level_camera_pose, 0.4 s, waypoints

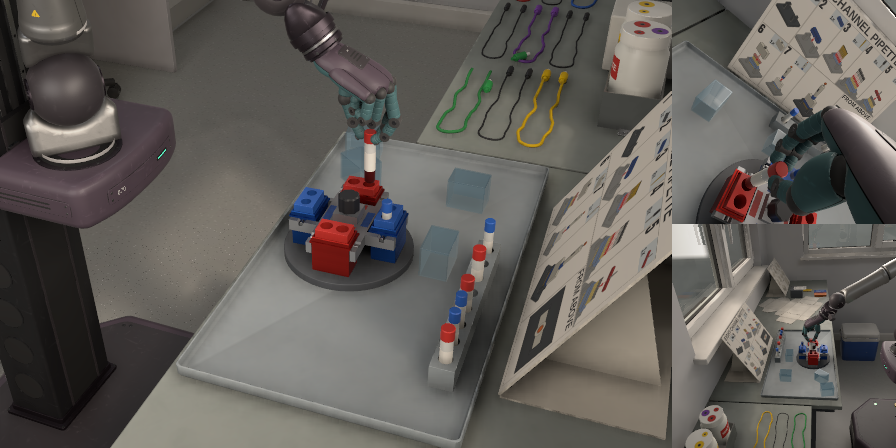R 42 606 1077, 4 100 -1, 94 -4 -35, 10, tips 15 34 124, 24 59 125, 7 59 124, -10 43 56, -22 42 51. Base. Camera 778, 0 58 82, 100 1 0
R511651519504600499594496465010t500500500i500500500m500500500r500500500l500500500 B500500500

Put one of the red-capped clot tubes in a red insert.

R511660519504600499594496465000t501510497i499494498m500495498l501499501
